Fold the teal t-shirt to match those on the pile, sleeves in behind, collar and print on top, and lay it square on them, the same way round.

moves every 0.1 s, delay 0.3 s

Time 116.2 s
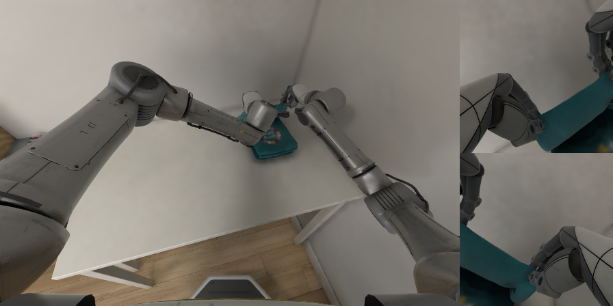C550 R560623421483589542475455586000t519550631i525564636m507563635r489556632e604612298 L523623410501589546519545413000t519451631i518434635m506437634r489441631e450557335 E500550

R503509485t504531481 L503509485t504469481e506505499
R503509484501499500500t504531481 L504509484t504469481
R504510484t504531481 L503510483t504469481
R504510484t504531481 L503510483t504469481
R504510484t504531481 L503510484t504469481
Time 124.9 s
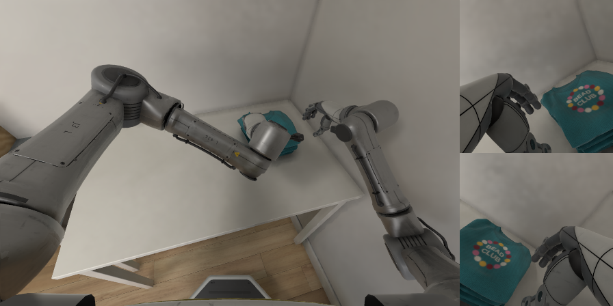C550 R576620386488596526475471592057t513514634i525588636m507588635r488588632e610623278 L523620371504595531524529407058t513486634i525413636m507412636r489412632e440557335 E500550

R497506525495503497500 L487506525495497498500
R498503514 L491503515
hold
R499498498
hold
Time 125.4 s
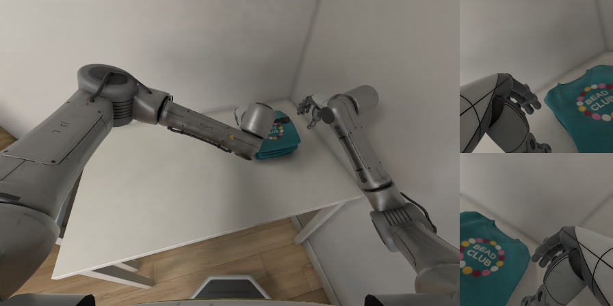C550 R575623398493598518478481596057t513514634i525588636m507588635r488588632e606618289 L517623383506597523529520406058t513486634i525413636m507412636r489412632e435557335 E500550

hold
R499499500 L499500500
R499499501
L499499499
hold
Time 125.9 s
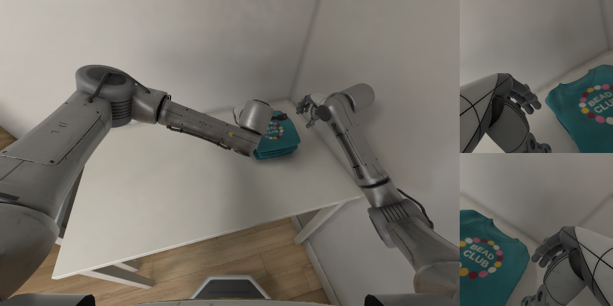C550 R575624399493598518478481596057t513514634i525588636m507588635r488588632e605618291 L516623384506597522529520406058t513486634i525413636m507412636r489412632e435557335 E500550

hold
R499503511498501499500 L494503511497499499500
R499508522495502498500 L489508523495498498500e498501500
R499511528494502498500 L486511529494497498500
R500512528494502497500 L486512530494497498500
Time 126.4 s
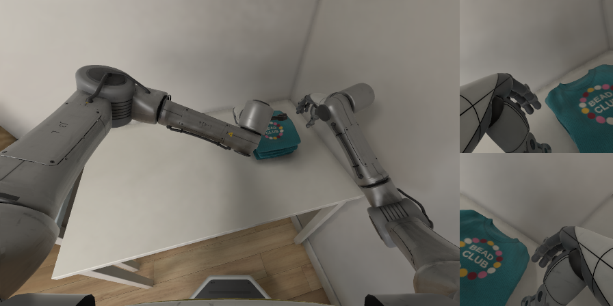C550 R575624400493598518479481596057t513514634i525588636m507588635r488588632e605618291 L516623385506597522529519406058t513486634i525413636m507412636r489412632e435558335 E500550

R502512527495502497500 L487512528494498498500
R503513525495502498500 L488513526495498499500
R503514520497502498500 L490514522496498499500
R503514515498501498500 L493515518497499499500
R502515510 L495516512e510509499
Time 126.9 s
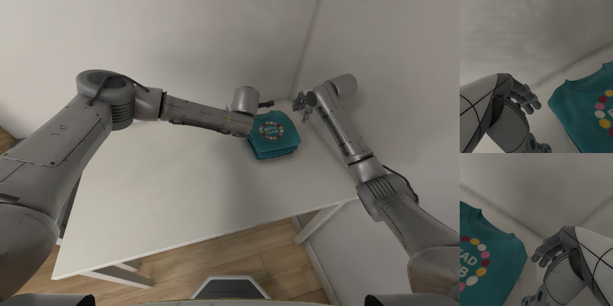C551 R576631415498600506482494598057t513514634i525588636m507588635r488588632e599610303 L509630400508599510534507406058t513486634i525413636m507412636r489412632e434560334 E500550

R500514506 L496515507
R499514502 L498515503
R499514501 L498515502
R500512500 L498513501
R499509500 L499511500
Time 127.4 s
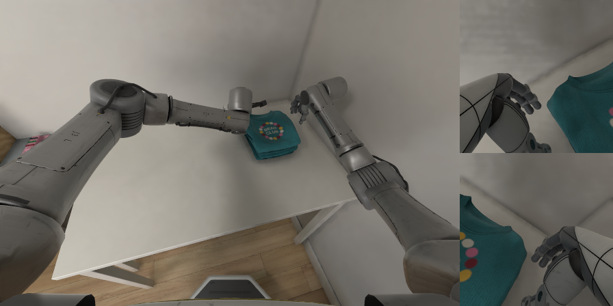C551 R578640422499600503483497598057t513514634i525588636m507588635r488588632e593606310 L507640408509599506535503406058t513486634i525413636m507412636r489412632e438564334 E500550

R499506499 L499507499
R499503498 L499503499
L498501499500499500500
R499499499
L499499499
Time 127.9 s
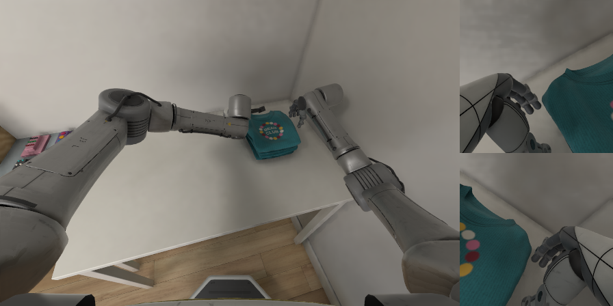C551 R578646422499600503483497598057t513514634i525588636m507588635r488588632e592607309 L507646409509599507535503406058t513486634i525413636m507412636r489412632e439570333 E500550

hold
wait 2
R499498497
hold
R499498498
hold
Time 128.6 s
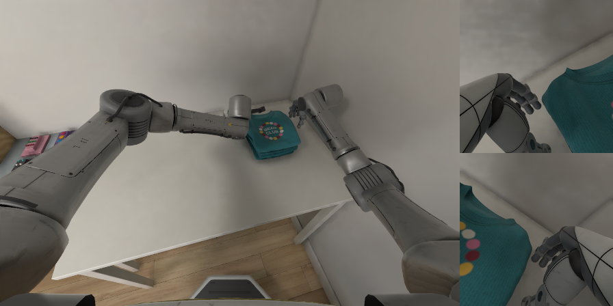C551 R578646422499600503483497598057t513514634i525588636m507588635r488588632e592607309 L506647409509599506536503407058t513486634i525413636m507412636r489412632e440570333 E500550

hold
L500499499
R497498498 L501499499
R495498497 L503499499
R494499497 L505498499
R492499497 L507498500
R491498497 L508499501
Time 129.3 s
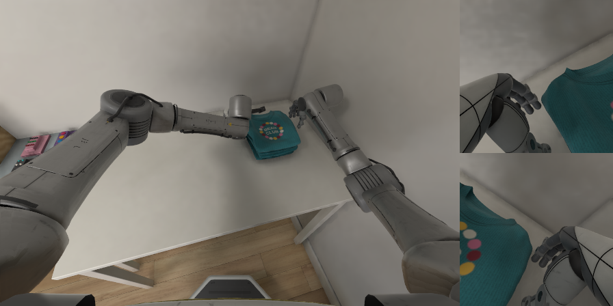C551 R577646422499600503483497598057t513514634i525588636m507588635r488588632e592608309 L507647409509599506536503407058t513486634i525413636m507412636r489412632e440570333 E500550

R490498496 L508499501501499499500
R490499496 L508499500
R490499496 L508499500
R490498497 L508499501e514500499
R490498497 L509498501
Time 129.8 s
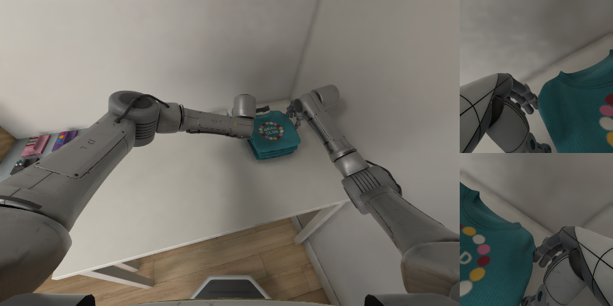C551 R573646421499600503483497598057t513514634i525588636m507588635r488588632e590609308 L511646410509599507536503407058t513486634i525413636m507412636r489412632e445571333 E500550

R490499496 L509498500500500499500
R491499496 L506498501
R492499497 L505499500
R494500498 L503499500i500499500
R496500498 L501499499
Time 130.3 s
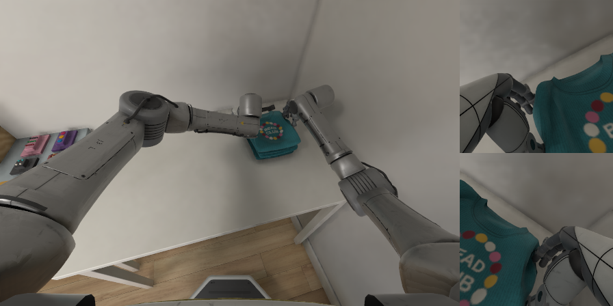C551 R568646419499600503483497598057t513514634i525588636m507588635r488588632e588611307 L516646411510599507537503407058t513486634i525413636m507412636r489412632e451571332 E500550

L500499499
Ri500500499
hold
hold
hold
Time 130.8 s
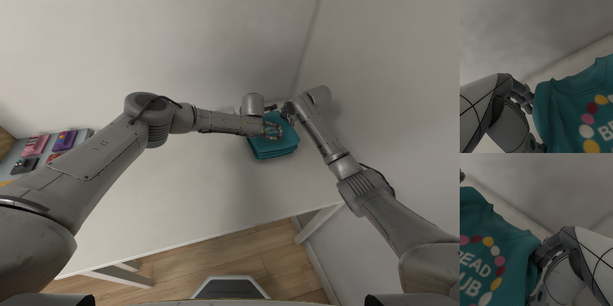C550 R566646419499600504483496598057t513514634i524588635m507588635r488588632e588611308 L518646412510599507537503407058t513486634i525412635m507412636r489412632e453571332 E500550

hold
Ri501500501
R500498499 L497499498
R501497499 L495499497
R502496500 L494499497
R504496500 L492499498500499500500
R506496500 L491498497
R507496501 L490498496
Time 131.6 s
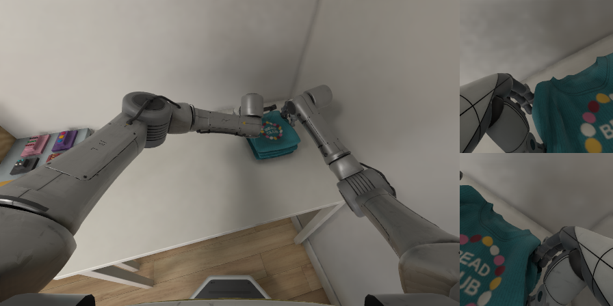C550 R567645419499600503483497598057t513514634i525588636m507588635r488588632e588611308 L517646411510599507537503407058t513486634i525412636m507412636r489412632e451571332 E500550

R508496502 L489498496
R508496502 L488497496
R508497501 L489497496500501500500
R509497501 L489496497
R509496501 L490496497500501501500e494495501
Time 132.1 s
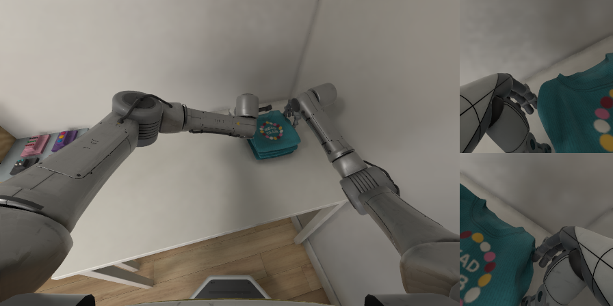C551 R571644420499600503483497598057t513514634i525588636m507588635r488588632e590610308 L512646410510599507538503407058t513486634i525412636m507412636r489412632e446571333 E500550

R507496501 L491496498
R504498500 L493496498
R503498500 L494496499
L496497499499501500500
R500498499
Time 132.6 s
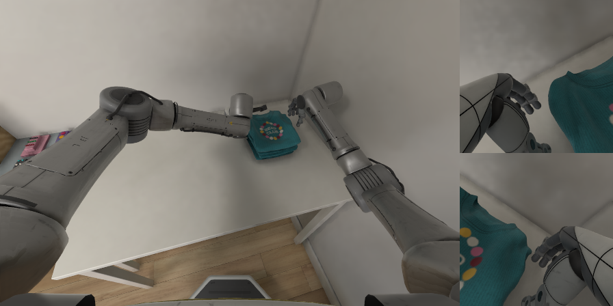C551 R576643422499600503483497598057t513514634i525588636m507588635r488588632e592608309 L507644409509599507536503407058t513486634i525412636m507412636r489412632e440568333 E500550

hold
hold
hold
R499499500500501500500t501503500i499496500m500496500r500496500 L498499498
R499499501t501505500i499495500m500495500r500495500 L497499497
R499500502500501500500i500495500m500495500r500495500 L496500496501501500500
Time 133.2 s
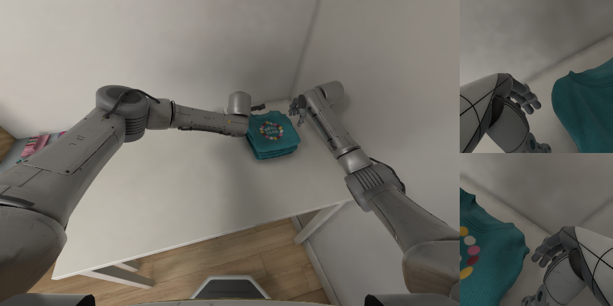C551 R577643422499600503483497598057t513514634i525588636m507588635r488588632e592607309 L507644409509599506535503407058t513486634i525412636m507412636r489412632e439568333 E500550

R499500503500501500500t501504500i500495500m500495500r500496500 L495500494
R500500504500502500500i500498500m500499500 L493500492501502499500
R499501505500503500500t501513498i499493499m500497499 L491500491501503498500
R498503506500503500500t500502500i500499500m500499500 L489501489502504498500
R498504506501502499500 L488502488502504498500
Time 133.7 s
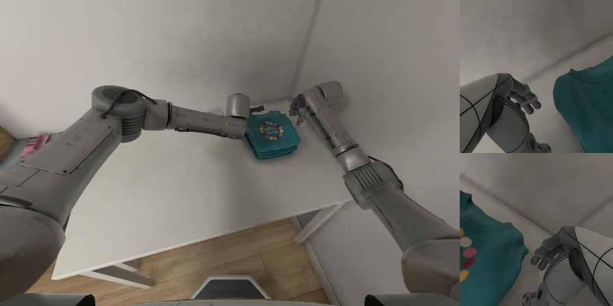C551 R577644424499600503485497599044t514520634i525581636m507581635r489581632e590606311 L505644407510599507534504406058t513486634i525412636m507412636r489412632e435568333 E500550

R499504505501502499500 L488502487502504498500
R499504504 L488501486502504498500
R498505503500501500500 L487501486501504498500e480500496
R497506502 L486501486501504498500e480498496
R494505500 L487502486502504498500
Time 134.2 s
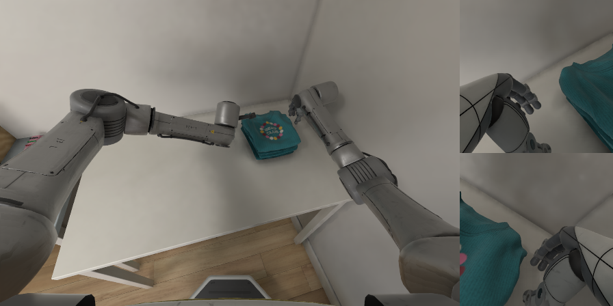C551 R577646427500600503489497599041t514523634i525579636m507580635r489581632e588605313 L500645401513599510527506404058t513486634i525412636m507412636r489412632e426569332 E500550

R491503498 L487502486502504498500
R489501496 L487502486502505498500
R489499496 L487501487502505498500
R489499496 L488501487502504498500
R488499495 L489501488501503499500
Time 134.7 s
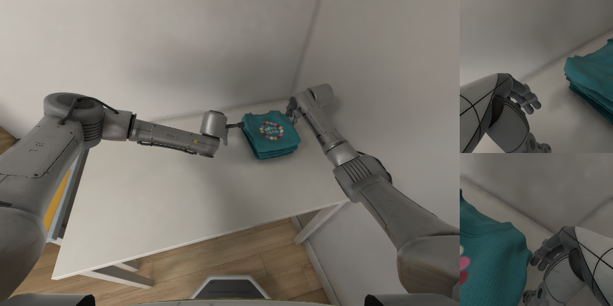C551 R573649428500600503490497599041t514522634i525579636m507580635r489581632e585605314 L493646394518598513519510402058t513486634i525412636m507412636r489412632e411570328 E500550

R489498495 L491502489501503499500
R491497496 L491502490501503498500
R493496497 L493501491501503498500
R494495498t500499500 L493500493501502499500e493499497
R495494498 L495500494501502499500
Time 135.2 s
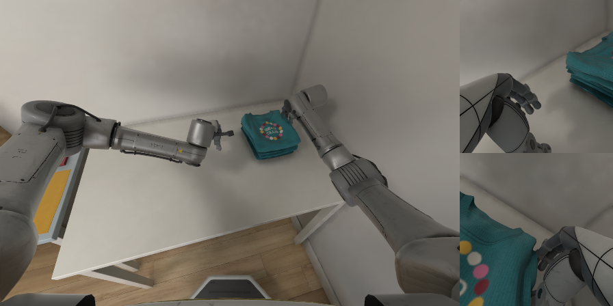C550 R568649426500600503490497599041t514522634i525580636m507580635r489581632e583607313 L488647388521597515514512402058t513486634i525412636m507412636r489412632e404571324 E500550

R496495498 L496499496
R497496498 L497500496500501500500
hold
L499499498
hold
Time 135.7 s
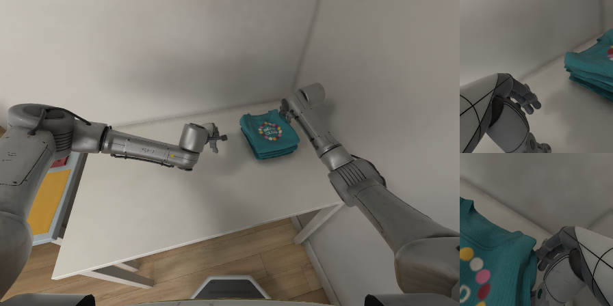C550 R566647426500600503490497599041t514522634i525580636m507580635r489581632e583607313 L485647386523596516510513401058t513486634i525412636m507412636r489412632e398571322 E500550

Ri501500499 L500499499
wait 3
L501499499
Ri500500501
hold
Ri499500501
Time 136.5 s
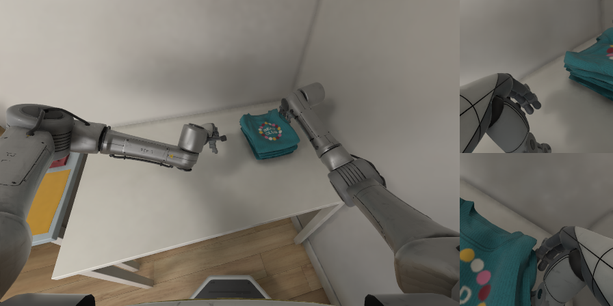C550 R566647426500600503490497599042t514522634i525580635m507580635r489581632e583607313 L485648385523596515510513401058t513486634i525412636m507412636r489412632e398571322 E500550

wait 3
R501499499
R503499499
R504500500
R506500500
R508499501
R511499501
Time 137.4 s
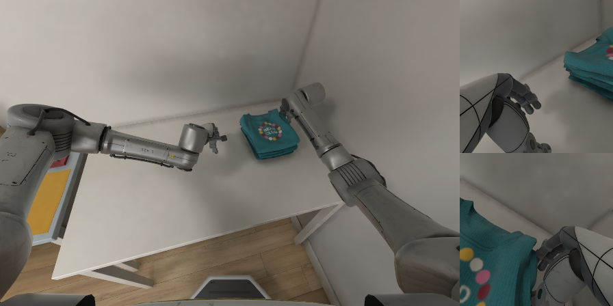C550 R566647426500600503490497599042t514522634i524580636m507580635r489581632e583607313 L485648385523596515510513401058t513486634i525412636m507412636r489412632e398571322 E500550

R514498502
R515497502
R512495500
R510494499
R507492497 L500499499
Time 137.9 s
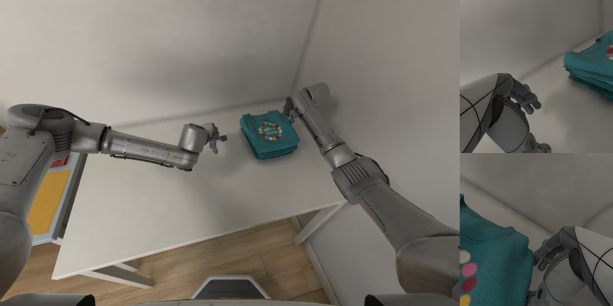C550 R571647427500600503490497599042t514522634i524580636m507580635r489581632e584606314 L485648385523596515510513401058t513486634i525412636m507412636r489412632e398571322 E500550

R505490495
R503489494
R503487493
R503485492
R503485491
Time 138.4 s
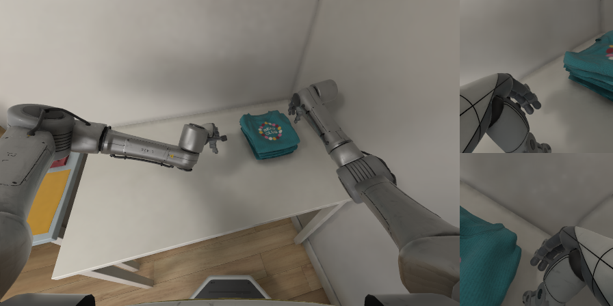C550 R576644427500600503490497599042t514522634i524580636m507580635r489581632e588604313 L485648385523596515510513401058t513486634i525412636m507412636r489412632e398571322 E500550

R502487492
R501489493
R501492495
R501495497
R500497498
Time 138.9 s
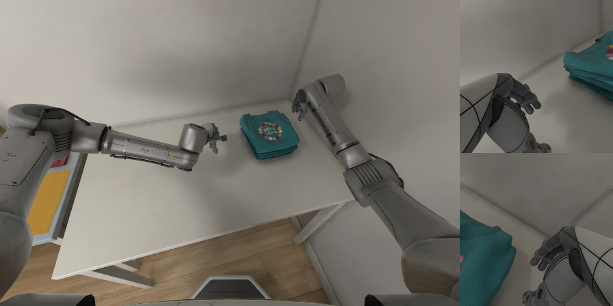C550 R578637423500600503490497599042t514522634i524580636m507580635r489581632e592605311 L485648385523596515510513401058t513486634i525412636m507412636r489412632e398571322 E500550

hold
hold
R500497498m500501500 Lr500499500
R500496498t500499500i500501500 L499497498t500501500i500499500m500499500r500498500
R499495497t500498500i500502500m500502500r500501500 L498495497
R499492496501500500500t500499500i500501500m500501500 L498494496500500501500t500502500i500499500
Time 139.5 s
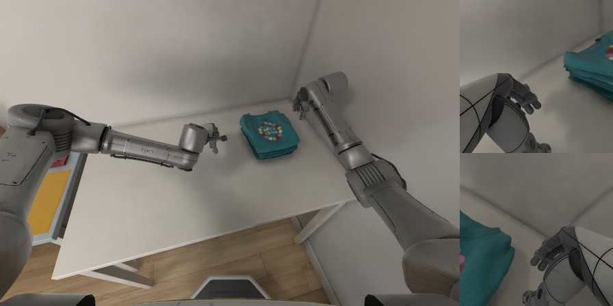C550 R578635422500600503490497599042t514522634i524580636m507580635r489581632e592605311 L485648385523596515510513401058t513486634i525412636m507412636r489412632e398571322 E500550

R499489496t500497500i500503500m500503500r500503500 L497492494t500503500i500498500m500498500r500498500
R498488495t500499500i500501500m500501500r500501500 L496490493500499502500t500502500i500499500r500499500
R497486494t499496500i500504500m500503500r500504500 L496489493500499502500t499503500i500496500m500496500r500496500
R497484493501500500500t500499500i500501500m500501500r500501500 L495488492500500502500t500501500i500499500m500499500r500499500
R496482492t499496500i500503500m500504500r500504500 L494485491500500503500t499504500i500496500m500496500r500496500
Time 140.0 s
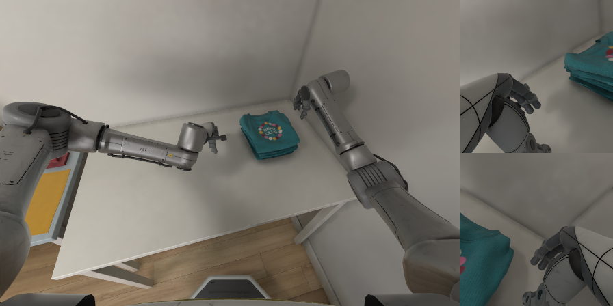C550 R578632421500600504490496599047t513519634i525582636m507583635r488583632e594605310 L484645384522596515510513401062t512488634i525410636m507410636r489409632e397569322 E500550

R495481490501500500500t500499500i500500499m500501500r500501500 L494483490t500501500i500499500m500499500r500499500e498483502
R494481490t499496500i500504500m500503500r500504500 L494483489499499503500t499504500i500496500m500496500r500496500e497485501
R494482490501500501500t500499500i500501500m500501500r500501500 L494483489499499503500t500501500i500499500m500499500r500499500e498486501
R493483490t499496500i500504500m500504500r500504500 L493484490500500503500t499504500i500496500m500496500r500496500
R492483489501500500500t500499500i500501500m500501500r500501500 L493483490500500503500t500502500i500499500m500499500r500499500
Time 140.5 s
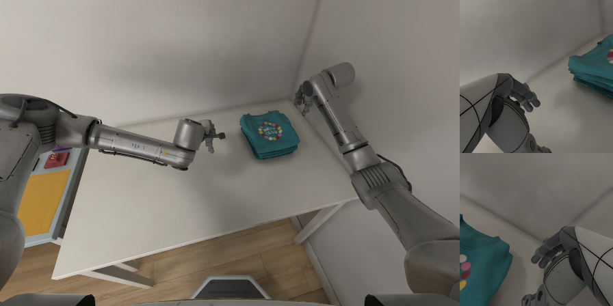C550 R577624418500600505490495599053t513516634i525585636m507586635r488586632e595606309 L481638380518597516510514402069t512492634i525407636m507406636r489406632e394564321 E500550

R491483489t499496500i500504500m500504500r500504500 L494483489499500503500t499504500i500496500m500496500r500496500
R490483489501500500500t500499500i500502500m500501500r500501500 L494483489499499503500t500502500i500498500m500498500r500499500
R489484489t499496500i500504500m500504500r500504500 L494484490500499503500t499504500i500496500m500495500r500496500
R489486489501500500500t500498500i500502500m500502500r500502500 L494486490500500503500t500502500i500498500m500498500r500498500
R490488490t499495500i500504500m500505500r500504500 L495487491499500503500t499504500i500496500m500496500r500495500
